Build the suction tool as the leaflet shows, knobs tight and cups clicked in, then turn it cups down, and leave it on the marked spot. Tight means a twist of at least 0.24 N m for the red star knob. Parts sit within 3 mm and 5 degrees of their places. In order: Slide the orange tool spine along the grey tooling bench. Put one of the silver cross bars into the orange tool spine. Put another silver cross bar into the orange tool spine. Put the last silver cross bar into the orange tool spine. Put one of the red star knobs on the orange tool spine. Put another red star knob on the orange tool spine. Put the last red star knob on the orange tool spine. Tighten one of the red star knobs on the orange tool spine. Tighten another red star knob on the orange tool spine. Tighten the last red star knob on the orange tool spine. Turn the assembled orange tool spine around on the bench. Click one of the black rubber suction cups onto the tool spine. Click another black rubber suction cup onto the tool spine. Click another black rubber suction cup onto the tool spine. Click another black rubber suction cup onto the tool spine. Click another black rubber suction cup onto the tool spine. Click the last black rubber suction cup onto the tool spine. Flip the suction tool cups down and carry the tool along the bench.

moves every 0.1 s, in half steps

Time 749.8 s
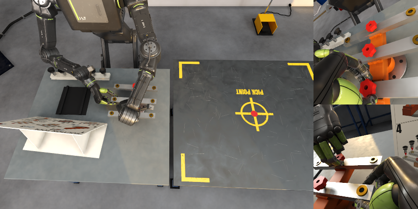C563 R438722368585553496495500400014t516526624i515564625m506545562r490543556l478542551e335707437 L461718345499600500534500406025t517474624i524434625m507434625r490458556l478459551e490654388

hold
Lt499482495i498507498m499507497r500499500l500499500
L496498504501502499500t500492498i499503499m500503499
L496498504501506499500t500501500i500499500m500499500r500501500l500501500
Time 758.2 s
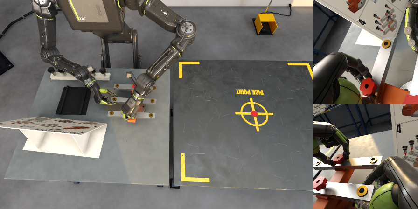C563 R438722368585553495494500400014t515526624i515564625m506545562r490543556l478542551e335707437 L461719345500600500578500562025t516473624i524432625m506435625r491460561l479460556e529651414

L497496503500566500500m500508497r500500497l500500498
L499496504500570500500e474506472
L497498506500582500500r500499497l500499498
L497498506499592499500
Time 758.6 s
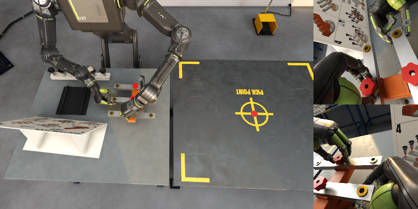C563 R438722368585553495494500400014t515526624i515564625m506545562r490543556l478542551e335707437 L461719345500600500600500510025t515473624i524432625m506434625r491459558l479460553e524653408

L497498506500600500500
L497498506500604500500i498511497r499499499l500499498e415504435
L497498506499604499500
L497498506500604497500
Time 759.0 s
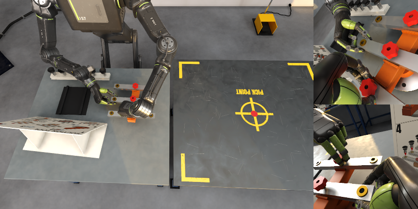C563 R438722368585553495494500400014t515526624i515564625m506545562r490543556l478542551e335707437 L461718345499600499578501438025t514473624i523433625m506435625r490458557l478459551e507655396

L497498506500606497500t503480494r500499499
L499498507500596497500
L499498507500556497500
L500498506500520497500
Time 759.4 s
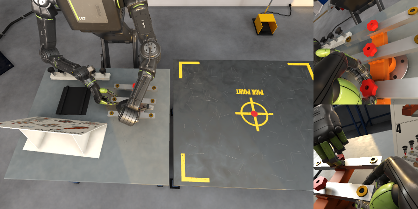C563 R438722368585553495494500400014t515526624i515564625m506545562r490543556l478542551e335707437 L461718345499600500535501406025t515475624i523434625m506436625r490458556l478459551e490654388

hold
hold
L499496504500500500500
hold
L499498504
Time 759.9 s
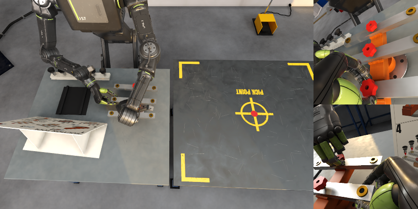C563 R438722368585553495494500400014t515526624i515564625m506545562r490543556l478542551e335707437 L461718345498600501534501406025t515475624i523434625m506436625r490458556l478459551e489654388

hold
Lt501483495i499507498m500505498r500499500
L499498504500502497500t500493498i500503499m500502499
L500498506499506496500t500501500i500499500m500499500r500501500
L501498504497502497500t500503500i500497500m500497500r500501500
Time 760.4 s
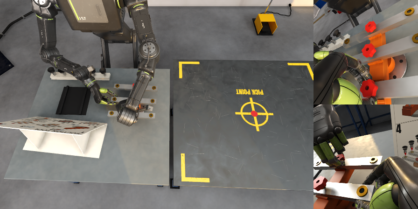C563 R438722368585553495494500400014t515526624i515564625m506545562r490543556l478542551e335707437 L460718345499600501531501405028t515477625i523433625m506436625r490458556l478459551e488654388

L500498503499490499500t500504500i500495500m500494500
L501500501499456499500t500510499i500489500m500487500r500501502l501502502
L501498501499418499500t500509500r500501506l500502505
L503498500500400500500t500505500m500492501r500501505l500501504e594510542
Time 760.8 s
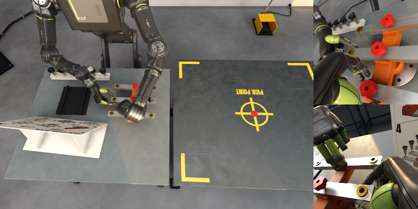C563 R438722368585553495494500400014t515526624i515564625m506545562r490543556l478542551e335707437 L461719345500600500567500426049t515486624i523422625m506423625r490459560l478461554e497656391

L503496500501396501500t500500501l500500503
L501496501501396501500t500498500r500500502
L500496500499396501500r500500502l500500502e591498565
L500498500499396501500
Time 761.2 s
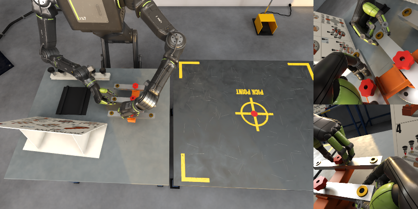C563 R438722368585553495494500400014t515526624i515564625m506545562r490543556l478542551e335707437 L461719345501600500600499494049t515485624i523422625m506421626r490459563l478460557e517657403

L501496501499400501500r500500502l500500502
L499496501499412501500r500500502
L499496501499424501500r500500502l501500502
L499496501499432501500
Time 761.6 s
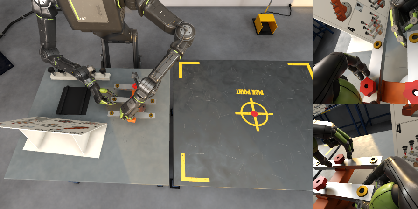C563 R438722368585553495494500400014t515526624i515564625m506545562r490543556l478542551e335707437 L461719345501600501584499555049t515485624i523422625m506421626r490459565l479461559e528654412

L497498503499434501500
L496498504499432501500e507518516
L496498504500430500500t500498500i500502500m501503500e499548516
L499498501500420500500t500496500m500502499e484566510
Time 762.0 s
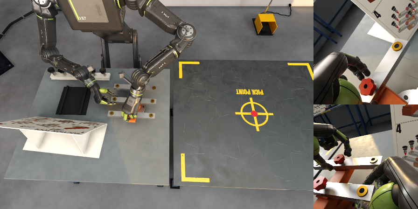C563 R438722368585553495494500400014t515526624i515564625m506545562r490543556l478542551e335707437 L461719346500600500552500585048t515485624i523422625m506422626r490459565l479460559e530657416

L500498500500406500500t500499500i500501500m500502500
L500498500500398500500t500495500i500504500m500505500
L497498500499398499500i500504500
L496498501499422499500t500496500i500504500m500505500
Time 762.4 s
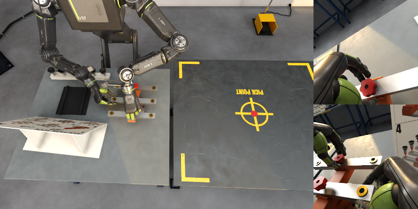C563 R438722368585553495494500400014t515526624i515564625m506545562r490543556l478542551e335707437 L461718345499600500482500598039t515480624i523426625m506427625r490459565l479460559e521668412

L497498503500456497500t500496500i500504500m500505500
L500498503501484499500t500496500i500504500m500505500
L500498503501502499500t500496500i500504500m500505500
L499498501501540499500t500496500i500504500m500505500
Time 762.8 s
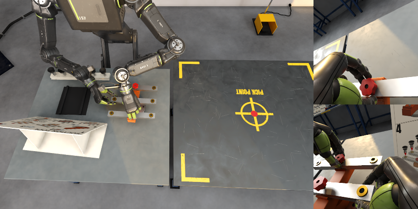C563 R438722368585553495494500400014t515526624i515564625m506545562r490543556l478542551e335707437 L461718345500600500468500595029t515475624i523431625m506433626r490459565l479460559e517671410

L499498501500582500500t500496500i500501500m500502500
L499498501500596500500t500497499
L497498503500594500500t500490497i500503499m500504498r500500499l500500499e544454524
L497498503500590500500t500483495i499508498m500508496r500500497l500500497
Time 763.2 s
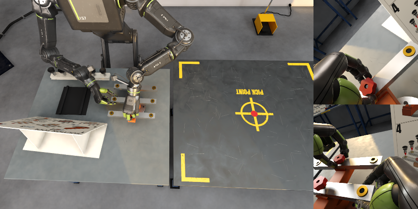C563 R438722368584553495494500400014t515526624i515564625m506545562r490543556l478542551e335707437 L461719345501600501528499596027t516474624i523431625m506434626r490459565l479460559e527663416

L499496501499582501500t501481495i499510498m500510496
L499496501499574501500m500511496r500500497
L497496503500572500500m500510497r500500497l501499498
L494496506500574500500t498482495i500513497m500509497l501499498
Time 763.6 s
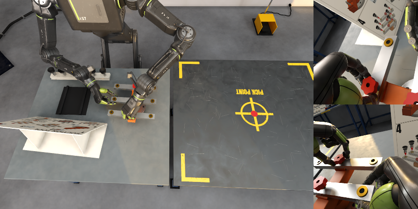C563 R438722368585553495494500400014t515526624i515564625m506545562r490543556l478542551e335707437 L462719345501600500576500565026t518473624i522429626m506436625r490459562l479460556e529659416

L493498507501576501500t496482495i501513497m500507498r500500497l501499498
L492498511503582500500t499483494m499506497l500500498
L490498516504594499500r499499497l500500498
Rt503537486i505472487 L489498520504596499500t502489496i501513496m500501499r499500498e439506445
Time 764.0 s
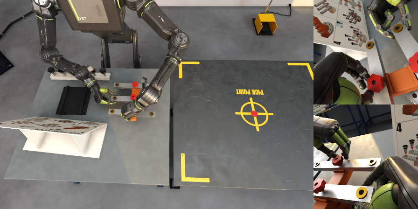C563 R438722368585553496495501400015t514523624i516561624m506545562r490543556l478542551e335707437 L462719344500600499600500503008t513463621i522436625m505443622r490459558l479459553e522661408

L489496520504566501500t501499500i501504499m501494502r500500501l500500501e456500462
L494498511503530500500t504513503i501490501m501484504r500501504l501502503
Rt505538485 L497498511503506497500t504521503i502485501m500480503l500501506
L500500508503486497500t505521503i502487501m500484502
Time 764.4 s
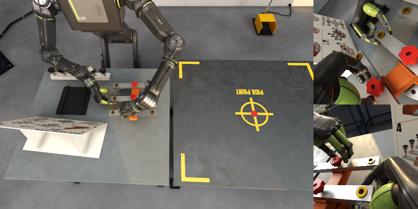C563 R438722368585553496495501400015t514524624i517562625m506545562r490543556l478542551e335707437 L461718345499600499599500484038t513478624i523425625m506426625r490460562l479461557e516661404

L501500504501448499500t505516501m500492500r500500502l500500503
L501500501501416499500t501506500r500500502l500500502
Ri504470486 L501498501500410500500t500500499r500500502e551482545
L500498503500420500500r500500502
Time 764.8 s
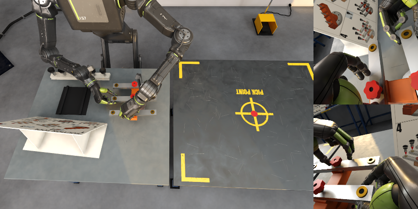C563 R438722368585553496495501400015t514524624i516563625m506545562r490543556l478542551e335707437 L461719345501600500591499540051t516487624i524421626m506421625r490460564l478461560e526659412

L499498501500426500500t499498500r500500502
L497498503499428501500r500500502e516510524
L494498503499428501500e504538524
Rt506536486 L496500504501424501500e490558518
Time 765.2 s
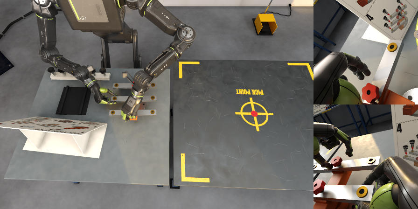C563 R438722368585553496495500400015t514524624i516563625m506545562r490543556l478542551e335707437 L461719346500600500557500582051t514487624i524421626m506421625r490460566l478461560e529661417

L499498501501412501500t501498500e475568509
L500498500500400500500t501499500i500503500m500503500
L499498501500392500500t501494500m500502500l501500499
L499498501501394499500t501488499i499506499m500505499r500500498l501500498
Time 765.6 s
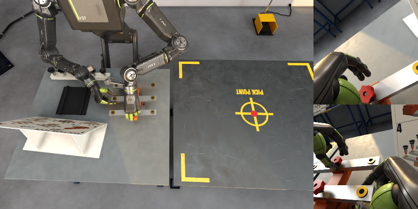C563 R438722368585553496495500400015t514524624i516563625m506545562r490543556l478542551e335707437 L461718345499600500487500599046t515484624i524424626m506423625r490460566l479461559e522674416

L497500503500430497500t502480496i499510498m500508498r500500497l501500497
L499498501t500499500i500499500m500500501r500500501l500500501
Rt507537485 Lt500504501m500497501r500500502
L503498500501498499500t499506501m500496501l500500502
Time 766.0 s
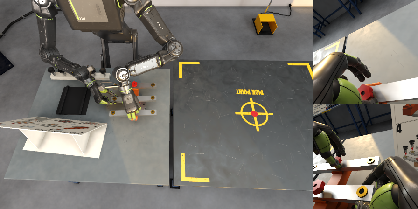C563 R438722368585553496495500400015t514525624i516563625m506545562r490543556l478542551e335707437 L461718345500600499466501594041t515481624i524425625m506425625r490460566l479461560e516678413

Lt499504500
L499498504t500499500
L501496507t500493500i500503500m500502500r500500499l500500499
L503496511t500496500m500503500r500499500l500501500
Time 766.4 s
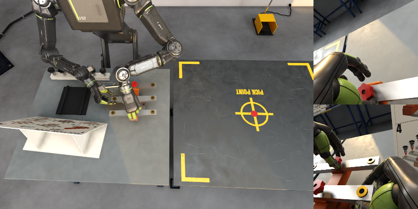C563 R438722368585553496495500400014t514525624i516563625m506545562r490543556l478542551e335707437 L461718346500600500465500594039t515479625i524426625m506425625r490460566l479461559e516678413

L506496514t500491498i500505499m500505499r500500499l500500499
L506494514t501481495i499509498m500509497r500500497l500500498
Lt502473492i499514497m499513496l501500497
Lt501481495i499509499m499509498r500500497l501499497
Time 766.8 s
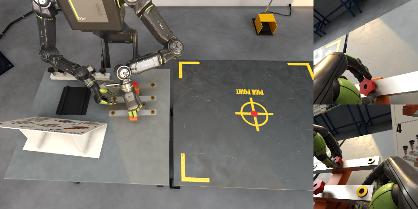C563 R438722368585553496495500400014t514525624i516563625m506545562r490543556l478542551e335707437 L462718348500600500466500594026t516472623i523432624m506430624r490460563l479461557e517677414

L501496501t499501501i500498501m500499501r500500502l500500502
Lt501487497i499504499m500505499r500499501l500500501
Lt502474491i499511497m500512496r500499499l500500499
Lt503467486i498515495m500515494r500500497
Lt503469487r500500497l501499498
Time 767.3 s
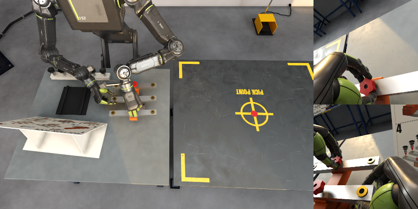C563 R438722368585553496495500400014t514525624i516563625m506545562r490543556l478542551e335707437 L462718348500600500466500594024t516471623i524432625m506431624r490460562l479460556e517677414

Lt503467486i498517495m499516494r500500497l501499498
L500498500500504500500l501499498
L500498500500526500500r500500497l500500498
L500498500500554500500
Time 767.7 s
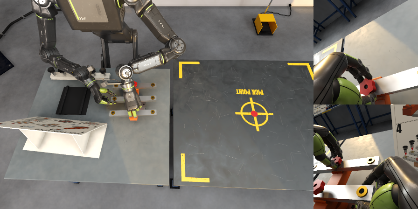C563 R438722368585553496495500400014t514525624i516563625m506545562r490543556l478542551e335707437 L462718348500600500479500598024t517471624i524433625m505432624r491459559l479460553e519676415

L500498500500568500500r499499497l500500498
L500498500500572500500
L500496500499572501500
L499496499499572501500t501466485r500499499l500499499e530464513
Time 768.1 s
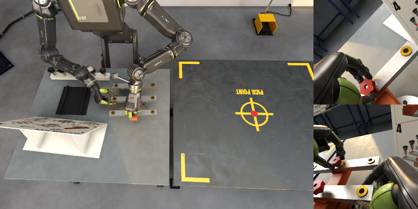C563 R438722368585553496495500400014t514525624i516563625m506545562r490543556l478542551e335707437 L462718348500600501531499595023t517471624i524433625m505433624r490459557l479459552e527670420

L497498500499572499500
L497498500497570500500
L497496500499570501500
Rt508536486 L496496499499572501500
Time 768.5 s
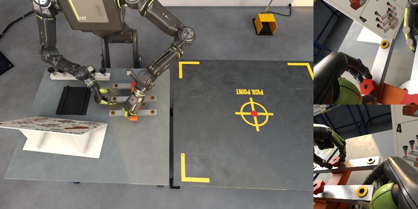C563 R438722368585553496495500400014t514525624i516563625m506545562r490543556l478542551e335707437 L463718348501600500575499566023t518471624i524433625m505433624r490458556l478459551e530665420

L496496499499572501500
L494496500500572500500
L493498501500572500500t496467486m501513495r500499499
L493498504501568501500
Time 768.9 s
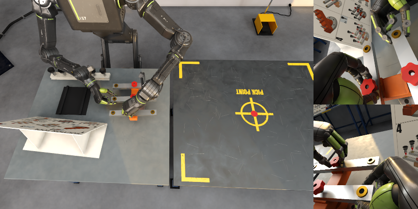C563 R438722368585553496495500400015t515525624i516563625m506545562r490543556l478542551e335707437 L463718348500600500598500520023t522471624i523433625m504435624r490458556l478459551e525665414

L493496504501546501500
Lt492467485
hold
L497498503500502500500
Lt491468485
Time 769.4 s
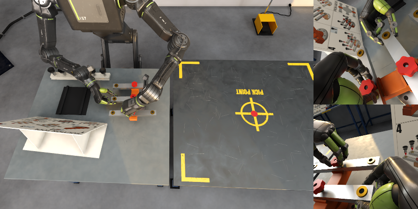C563 R438722368585553496495500400015t515525624i516563625m506545562r490543556l478542551e335707437 L463718348500600500600500506022t522470623i524434625m505434624r490457556l478459551e522666411

hold
L496496501t495474490i498512497m501511496
L496496501500498500500t496490497i499505499m501505499
Lt500501500i500499500m500499500
L496498501499494499500t500503500i500497500m500497500
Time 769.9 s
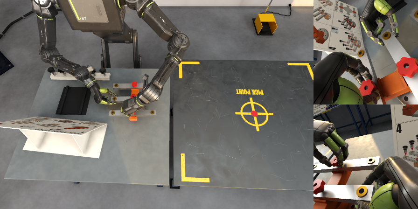C563 R438722368585553496495500400015t515525624i516563625m506545562r490543556l478542551e335707437 L462718348499600500600501508025t522473624i524433625m505432625r490457556l478459551e522666411

L496498501499492499500t500504500i500495500m500495500
L499498501t496510500i500490500m500491500r500501502l501502502
Lt494510500i500494500m501494500r500502506l500502505
Lt494507500r500501504l501502505
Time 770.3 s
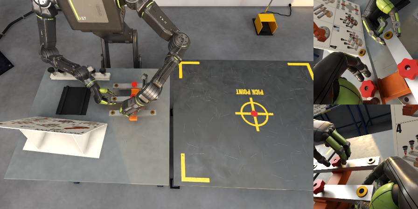C563 R438722368585553496495500400015t515525624i516563625m506545562r490543556l478542551e335707437 L462718348500600500599500511043t518482624i524425625m505424625r490459559l478461554e523666412

Lt496502500r500501507l500501503
Lt498495500i500504500m501504500r500501506l500500504
L501498501
Lt500497500i500500501m501500500
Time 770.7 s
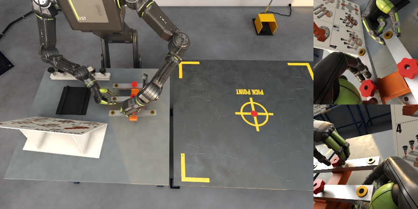C563 R438722368585553496495500400015t515525624i516563625m506545562r490543556l478542551e335707437 L463718348500600500599500511036t515479624i524428625m506428625r490460566l478461559e523666412

Lt501487498i499505499m500505499r500500499l501500500
Lt500497500i500505500m500504500r499500500l501500501
Lt499498501m500504501
Lt499501501i500499501m500499501r500500501
Lt501486497i499505499m499505498r500499498l500500499
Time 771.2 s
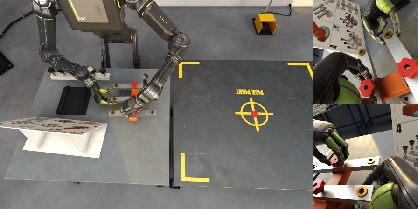C563 R438722368585553496495500400015t515525624i516563625m506545562r490543556l478542551e335707437 L463718348500600500599500511030t515476624i524431625m507430625r490460566l479461560e523666412

Lt503473490i498512496m499512495r500500497l500500497
Lt504467487i498516495m499515494l501500497
Lr500500497
L497496500t504468487i498518495m500517494r500500497l501499498
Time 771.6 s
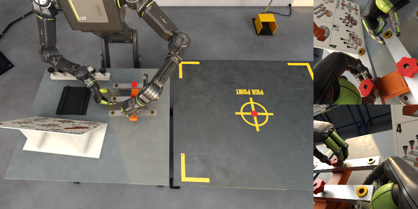C563 R438722368585553496495500400015t515525624i516563625m506545562r490543556l478542551e335707437 L463718348500600500599500511024t515471623i523432625m505432624r490460563l479461557e523666412

L497496500500502500500l500500498
L497496500500518500500r500500497l500500498
L499496501500540500500l500500498
L497498503500550500500
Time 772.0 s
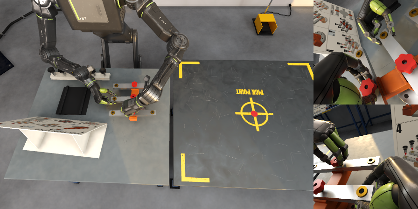C563 R438722368585553496495500400015t515525624i516563625m506545562r490543556l478542551e335707437 L463718348500600500600500496024t518472624i524433625m506433625r490460560l479460554e520666409

L497498506500554500500t500467486i498517494m500515494r500499497l500499498
L497498506501554499500e459488462
L499498507501552499500t495467486m500513494l500499498
L499498510501534499500
